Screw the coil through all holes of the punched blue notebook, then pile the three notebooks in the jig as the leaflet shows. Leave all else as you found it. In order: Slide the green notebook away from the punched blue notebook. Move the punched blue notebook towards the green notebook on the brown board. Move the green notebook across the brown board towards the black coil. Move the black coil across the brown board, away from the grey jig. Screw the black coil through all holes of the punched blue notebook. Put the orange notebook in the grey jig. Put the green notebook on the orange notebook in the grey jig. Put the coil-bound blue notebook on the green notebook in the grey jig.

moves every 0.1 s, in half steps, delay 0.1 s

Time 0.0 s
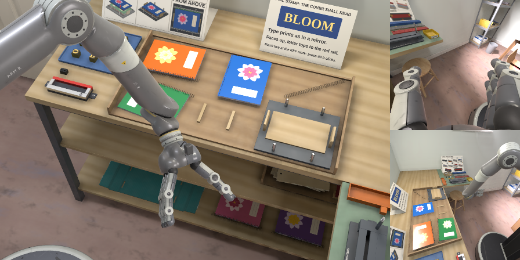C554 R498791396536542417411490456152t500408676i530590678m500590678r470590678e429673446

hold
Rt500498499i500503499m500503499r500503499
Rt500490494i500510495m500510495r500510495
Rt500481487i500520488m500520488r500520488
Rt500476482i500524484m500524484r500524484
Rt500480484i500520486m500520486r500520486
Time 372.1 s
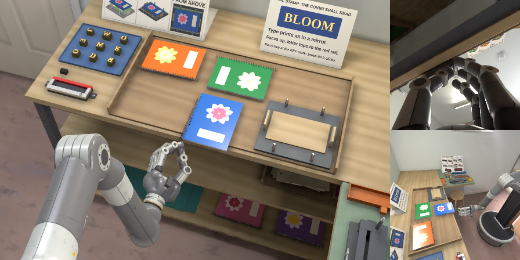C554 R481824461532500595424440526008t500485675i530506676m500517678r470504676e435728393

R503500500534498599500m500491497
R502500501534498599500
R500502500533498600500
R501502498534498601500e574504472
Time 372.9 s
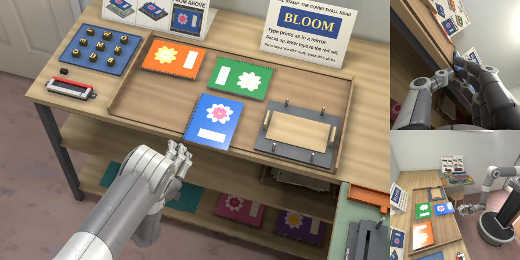C554 R482824461533500594561424479007t500485675i530505676m500517679r470503676e471727382

R500502500534498601500e564522454
R501502498534498601500
R498502499536496600500
R500502500536496600500e550534450
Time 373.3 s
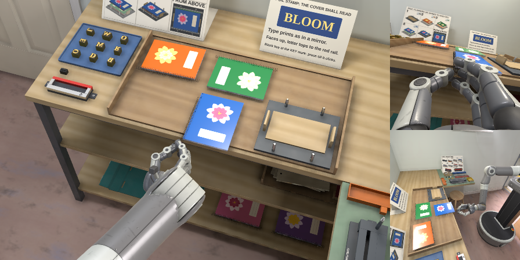C554 R482824461533500594594496467007t500486675i530505676m500517679r470503676e486732371

R500502500534498599500
R498502499533498600500
R500502497534498601500e542542441
R501500498536498600500
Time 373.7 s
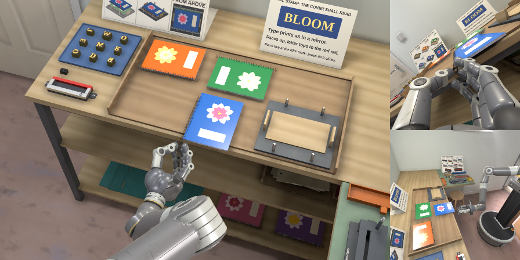C554 R482824462533500594567570476007t500486675i530505676m500517679r470503676e497741359

R500502500532498592500e528540448
R500500500521498557500
R498500499
hold
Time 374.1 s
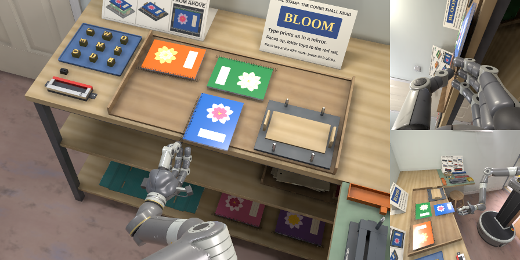C554 R482824462533500595520598493007t500486675i530505676m500517679r470503676e503749349

hold
Rt500505498m500493497
Rt500502499m500497499
R498500499498500496500t500499500i500501500m500501500r500501500
R498500499496500492500t500498500i500503500m500502500r500503500
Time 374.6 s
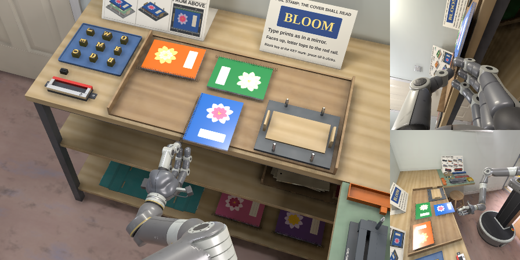C554 R482824462532500595520598493008t500485675i530505676m500517678r470503676e503749349

R500500500494500485500t500497500i500504500m500503500r500504500
R500500500491500473500t500496500i500505500m500504500r500505500
R500500500482500442500t500489500i500515501m500509499r500517501e480470538
R500500500470500415500i500515502m500506500r500517502
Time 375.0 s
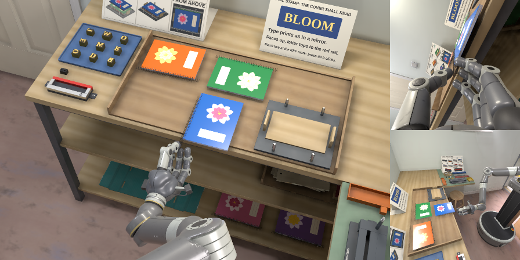C554 R482824461532500595533594489014t500482675i530509676m500520679r470506676e502747351

R499500502466500401500m500503500r500515502
R499500502466500399500t500497500i500506501e457462558
R502500501466502399500
R502500501466502401500i500502500e448464556
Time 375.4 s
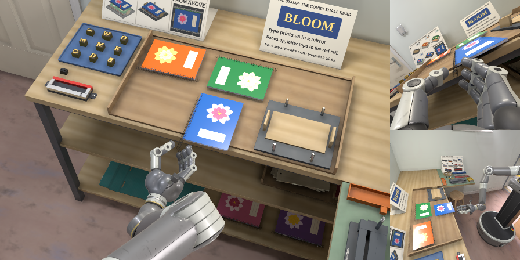C554 R482824461531500595585545472029t500473675i530523678m500525678r470523678e495738363

R500500500464502400500r500501500
R499498502466502399500
R499500502467502400500e435474550
R500500500466502401500
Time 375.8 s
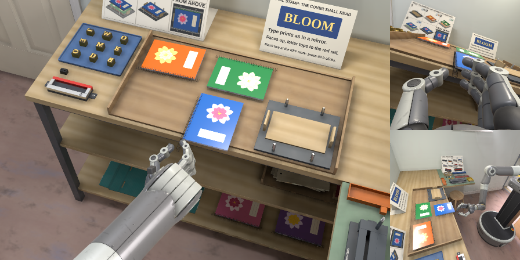C554 R482824461531500595589465471028t500473675i530524678m500525678r470524678e483730374

R500500500466502399500
R500500500466502399500e424486542
R500500500466502401500
R499500502466502401500
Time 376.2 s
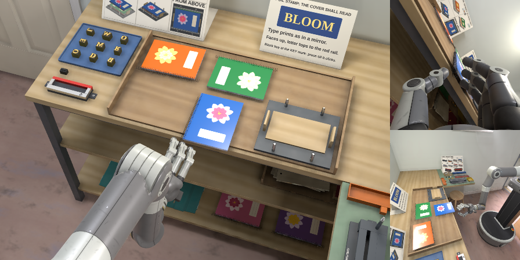C554 R482824461531500595536408488028t500473675i530525678m500525678r470524678e467726384

R500502500467502400500
R500500500467502400500e414508528
R498502499467502400500
R498500499467502400500
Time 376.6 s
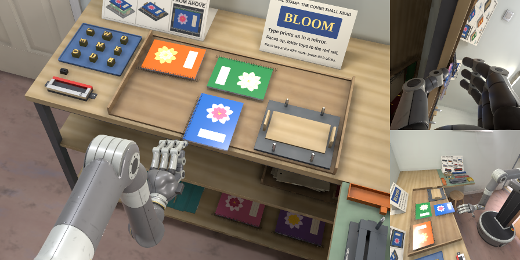C554 R482824462530500595461409512028t500473675i530525678m500525678r470524678e449726391

R500502500466502401500
R500500500466502401500
R498502499467502400500
R501502498467502400500
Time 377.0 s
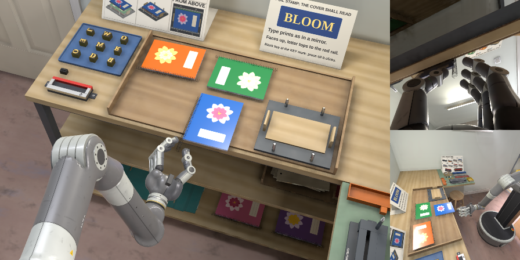C554 R482824462530500595410467528028t500473675i530525678m500525678r470524678e431730394

R500502500467502400500
R500500500467502400500
R500502497467502400500
R500502497468502398500
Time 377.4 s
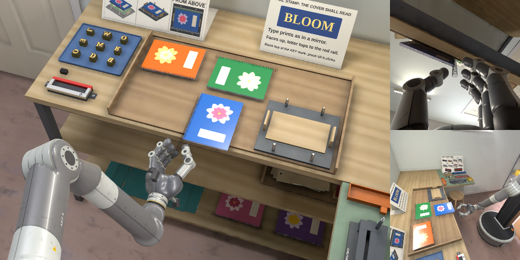C554 R482824462530500595416547526028t500473675i530525678m500525678r470524678e414737393

R500500500468502398500
R500500500467502400500e447536483
R501502498467502400500
R501502498469502407500
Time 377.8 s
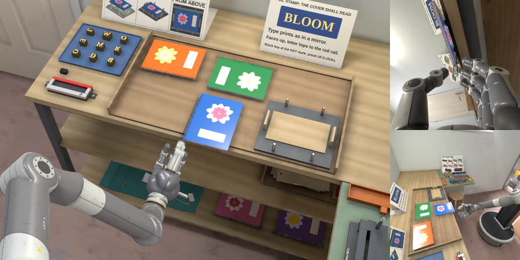C554 R482824462530500595475597508028t500473675i530525678m500525678r470524678e401746389

R498500499482502442500
R498500499
R501502498498500499500
R500500500500500500500
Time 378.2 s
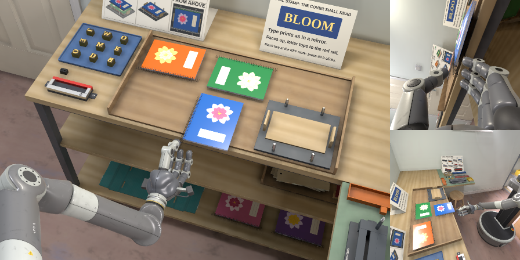C554 R482824462531500595520598494028t500473675i530525678m500525678r470524678e394752386

R500500500
hold
hold
hold
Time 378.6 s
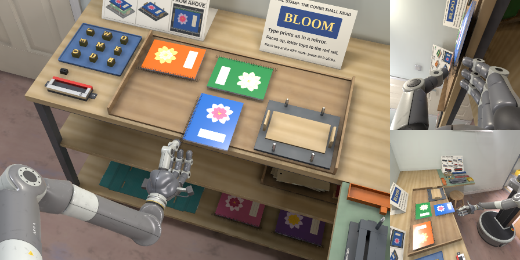C554 R482824462531500595520598494028t500473675i530525678m500525678r470524678e394752386

Rt500504500i500495500m500494499r500496500
R500500500500500503500
R500500500501500506500r500496500
R501500498502500507500t500504500i500495500m500495500r500496500
R501500498504500514500t500504500i500495500r500496500
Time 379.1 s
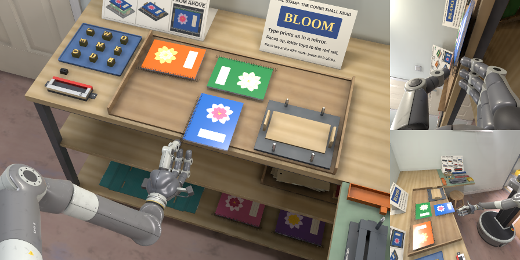C554 R482824462531500595518598494020t500476675i530520678m500520678r470521678e394751386

R500500500509500527500i500495500m500496500r500496500
R502498501521500557500t500504500i500495500m500496500r500496500e532474515
R502498501528500586500t500504500i500495500m500496500r500496500
R502500501531500599500i500495500m500496500r500496500
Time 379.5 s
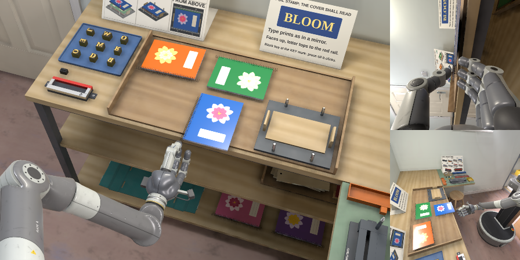C554 R482824462531500595493600503012t500480675i530515678m500516678r470517678e398748388

R500500500533500600500t500499500i500495500m500501500r500495500e561456520
R499500502534498601500i500495500r500495500
R502498501534498601500i500496500r500495500
R502498501533498600500t500499500i500497500r500495500
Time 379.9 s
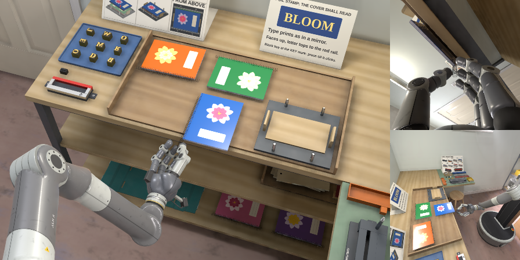C554 R482824462531500595427563524012t500481676i530510678m500516678r470512678e411739392

R502500501533498600500t500502500i500499500m500498500r500500499
R502500501533498600500t500506498i500498499m500496499r500499499
R502500501533498600500t500504500i500499500m500495500r500499500
R500500500533498600500t500499500m500499500r500501501
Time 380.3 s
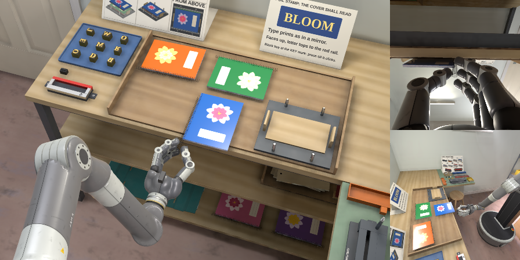C554 R482824462531500595406487531010t500481675i530507678m500515678r470508677e426732394

R500500500533498600500t500502499i500498499m500497499r500499500
R502500501534498601500t500506498i500496499m500496498r500498499
R502500501534498601500t500509497i500496498m500495498r500497498
R502500501533498600500
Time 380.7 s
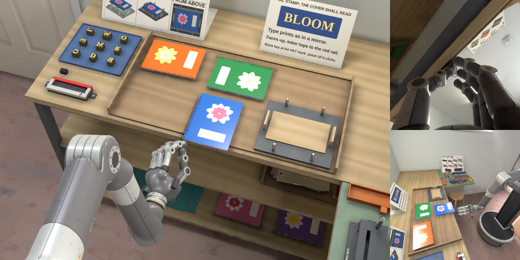C554 R482824462532499595445419518009t500482675i530505677m500515678r470508677e444727392

R500500500533498600500i500497499m500493498r500497499
R500502500533498600500
R501502498533496600500m500492497
R501502498534496601500
